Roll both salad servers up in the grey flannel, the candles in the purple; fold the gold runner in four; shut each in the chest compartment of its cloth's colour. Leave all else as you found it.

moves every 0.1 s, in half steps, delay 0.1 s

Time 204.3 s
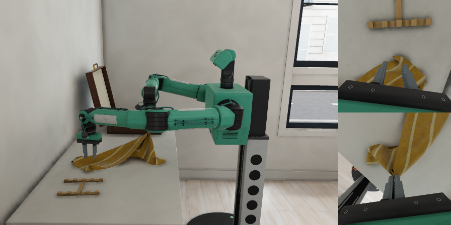C515 R476637648500600500412500548002e481581742 L405657596500600500401500515035e490593557

L494532515500500502500e489516522
L498532512
L497532509
L499536506
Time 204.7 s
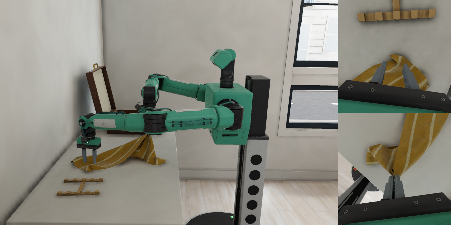C515 R476637648500600500412500548002e481580742 L403664600500600500401500516039e488596561

L499536506
L501526506
L502516502
L502506500
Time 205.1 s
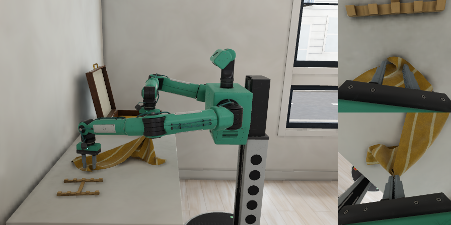C515 R476637648500600500412500548002e481581742 L403672601500600500401500516039e487600563

hold
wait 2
L502500502
L502504502
L504504501
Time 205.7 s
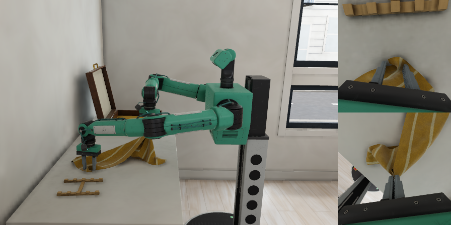C515 R476637648500600500412500548002e481580742 L403673600500600500401500516039e487601563

L504504501
L502504502
L502504502
L502506502
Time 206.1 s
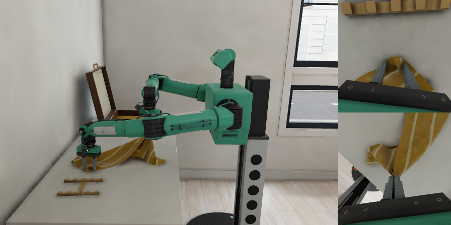C515 R476637648500600500412500548002e481580742 L403675601500600500401500515039e487602563

L502506502500500500494
hold
hold
hold
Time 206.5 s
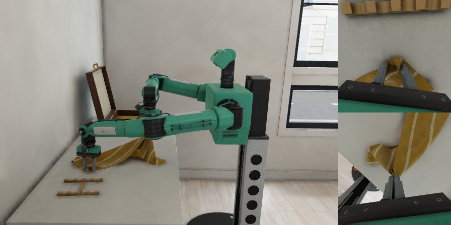C515 R476637648500600500412500548002e481581742 L403675601500600500401500515034e487602563

L502506502500500500495
hold
L502506500498502502495
hold
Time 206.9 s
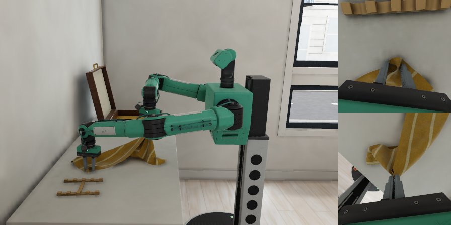C515 R476637648500600500412500548002e481581742 L403675601500600500401500515029e487602563

L504504499500500500495
hold
L502506502500500500495
hold
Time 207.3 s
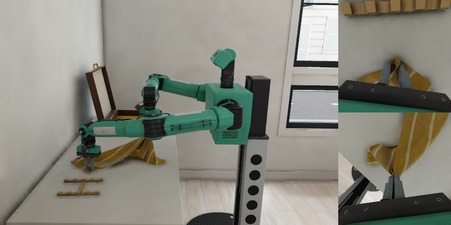C515 R476637648500600500412500548002e481581742 L403675601500600500401500516019e487602563

L502506500498500500495
hold
L504504501500500500495
hold
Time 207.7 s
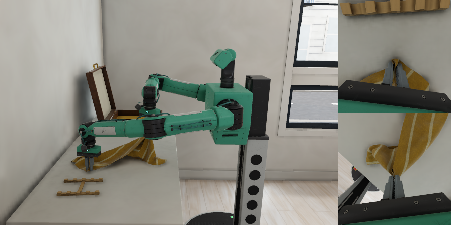C515 R476637648500600500412500548002e481581742 L403675601500600500401500516009e487602563

L502506500
hold
hold
L504506501500500500490
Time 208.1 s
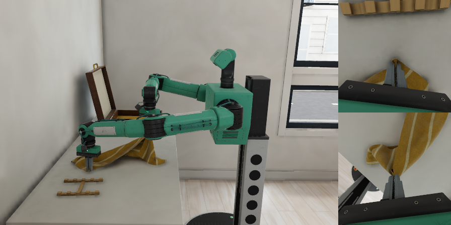C515 R476637648500600500412500548002e481581742 L402675601500600500401500516003e487602563

hold
hold
hold
R499494508500492500500 L508484501498498500500
R494488515500482500500 L512460502498494500500
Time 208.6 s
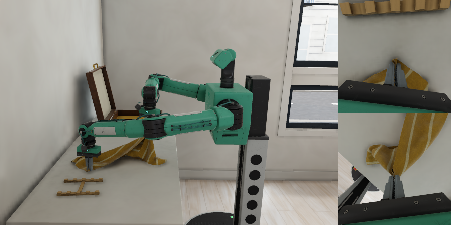C515 R476637648500600500412500548002e481581742 L402675601500600500401500516003e487602563

R491480522500474500500 L514432502500490500500
R490476528500468500500 L519416503500488500500
R489474532500466500500 L521420505500488500500
R487478532500466500500 L521432505500486498500e505464495
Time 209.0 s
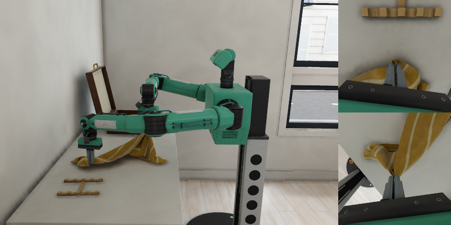C515 R473634652500600500405500531002e482580746 L405662601499600499400499509003e489596558

R483482535500464500500 L521442503500484498500
R483482535500464500500 L521448503500484500500
R484480537500464502500 L523452504502482500500
R484482539500462502500 L525452506502482500500
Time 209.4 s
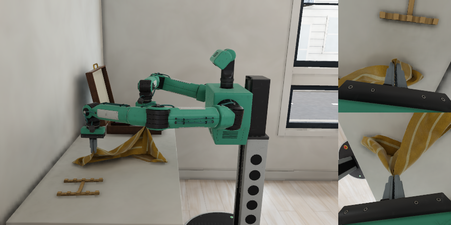C515 R470630659501600500400501504002e483580752 L409649601500600499400500498003e491589555

R484482541500462500500 L527456504500482498500
R482484541500464500500 L527458504500482500500
R480484542500464500500e511498531 L527462506500482500500e509478493
R480484542500464500500 L527462504500482500500
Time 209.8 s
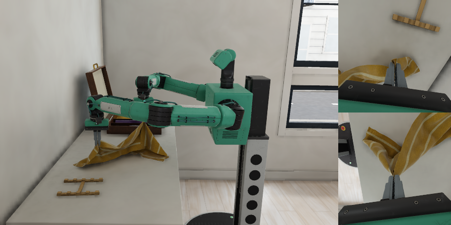C515 R465626668500600500403500475002e485581759 L415639602500600500401500484003e494584551

R482484541500464502500 L529464505500482498500
R481484544500462502500 L529466505500480500500
R481484544500462500500 L529468504500482500500
R480484540500464500500 L529468504502482500500
